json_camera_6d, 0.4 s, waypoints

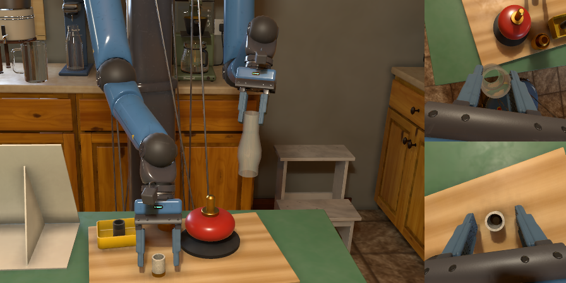R -109 241 1056, 1 100 -9, -100 0 -9, 60. L 96 -54 1261, -13 99 -10, -97 -11 21, 39. Base. Camera 643, 3 -94 -35
{"right": {"position": [-0.109, 0.241, 1.056], "rotation": [0.088, -0.087, -0.992, -0.996, 0.002, -0.088], "gripper": 0.060}, "left": {"position": [0.096, -0.054, 1.261], "rotation": [-0.195, -0.129, -0.972, -0.971, -0.110, 0.210], "gripper": 0.039}, "base": [0.000, 0.000, 0.000]}

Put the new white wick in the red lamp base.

{"right": {"position": [-0.110, 0.250, 1.057], "rotation": [0.088, -0.087, -0.992, -0.996, 0.002, -0.088], "gripper": 0.019}, "left": {"position": [0.095, -0.055, 1.261], "rotation": [-0.195, -0.129, -0.972, -0.971, -0.111, 0.210], "gripper": 0.030}, "base": [0.000, 0.000, 0.000]}
